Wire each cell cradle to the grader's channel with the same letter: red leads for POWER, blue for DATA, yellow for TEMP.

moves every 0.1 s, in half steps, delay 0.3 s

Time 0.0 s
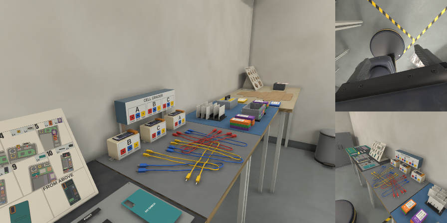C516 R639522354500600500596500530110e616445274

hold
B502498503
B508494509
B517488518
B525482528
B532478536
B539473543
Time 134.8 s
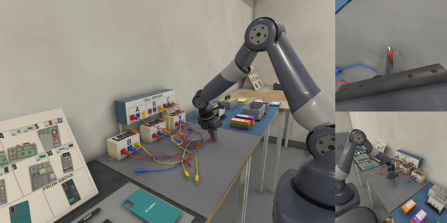C516 R556596469533591525559501420012e576484410

R474450502501462499500
R466454501500462500500
R456460502500462500500
R449470501500462500500
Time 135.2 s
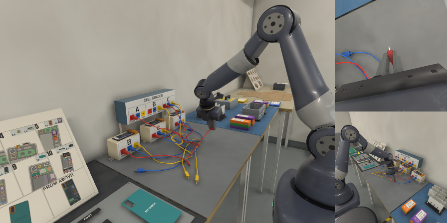C516 R552584469526590534578501438012e582478403

R446476501500462500500
R443476500500462500500
R443478500500464500500
R443480500500462500500
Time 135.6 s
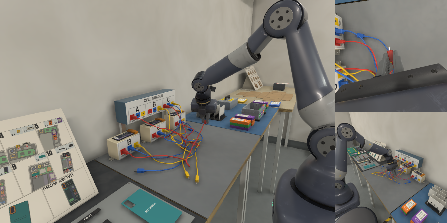C516 R542576470516590540593500463012e584475399

R443480500499462501500
R445480499499462501500
R445478499500462500500
R445478499500462500500
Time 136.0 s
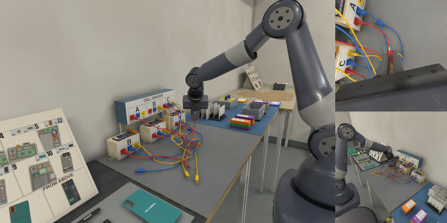C516 R529572470504590542600500491012e582475397

R445480499500462500500
R445480499500462500500
R445478499500464500500
R443478498499462501500
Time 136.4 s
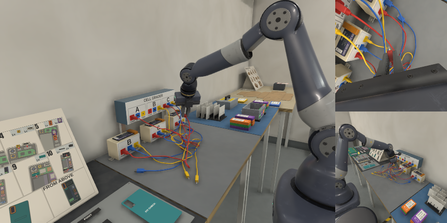C516 R517567470492591541598500520012e581476398

R443478498499462501500
R446478498501462501500
R443478498501460501500
R443478498500462500500
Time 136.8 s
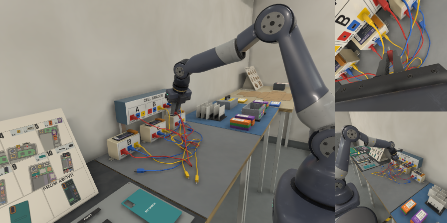C516 R504563470481591537589500546012e578478399

R445484499500464500500
R446494501500468500500
R453506505499476501500
R466520510
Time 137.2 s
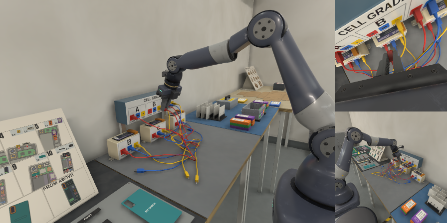C516 R491558470471591530572500570012e573481402

R483522511501498501500
R494512505
hold
hold
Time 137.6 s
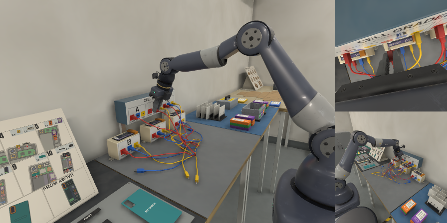C516 R482561472467591525561500579012e567487406

hold
hold
hold
R504496499
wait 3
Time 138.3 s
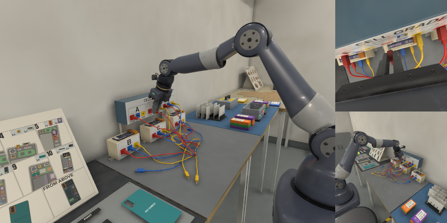C516 R482562472467591526561500579012e566487407

R497500503
R491500505
R488500508
R488498511500498500500
R487498512
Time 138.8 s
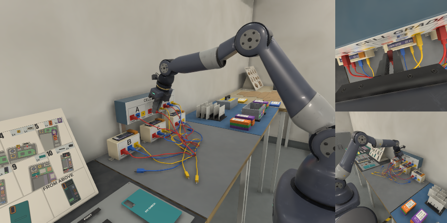C516 R482562472467591526561500579012e566488407

R482496516
R478498517
R478498517
hold
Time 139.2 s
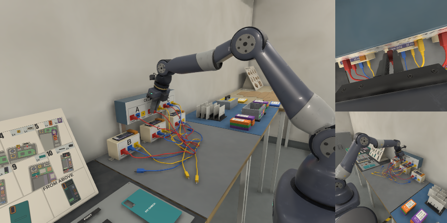C516 R479562474467591525561500579012e563490409

R482498516
hold
R484498515
R493498507
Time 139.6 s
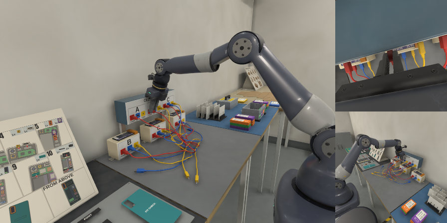C516 R478562475469592524561500579012e562493410

R501498501
R504498499
hold
hold
R503496500500500500510
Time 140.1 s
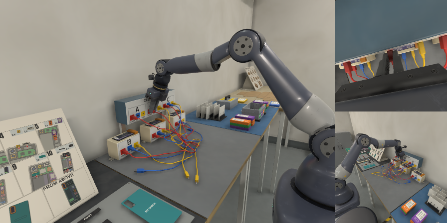C516 R478562475467591525561500579012e563491409

R503496500500500500509
hold
hold
R503496497
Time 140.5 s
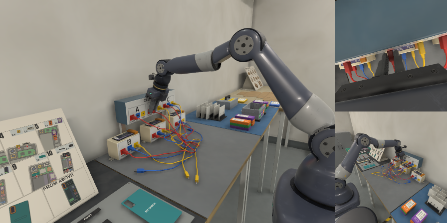C516 R478562475467591526561500580020e563491409

R512482492
R523468490
R540468502500502500500
R554476518
R571488536
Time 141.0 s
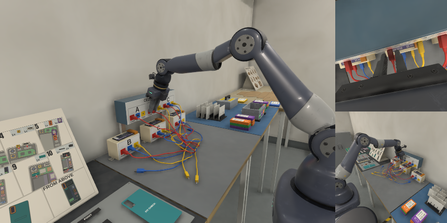C516 R479561474467591526561500580021e564490408

R584496550500502500500
R587500556500504500500
R588500558
R590502556500502500500
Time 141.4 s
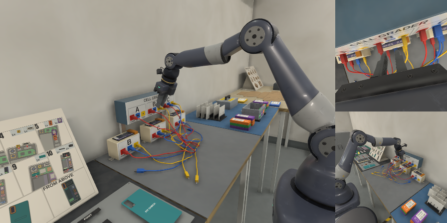C516 R490556478467591526561500579021e572485407

R587502556500502500500
R587504556500504500500
R583506554
R573514547
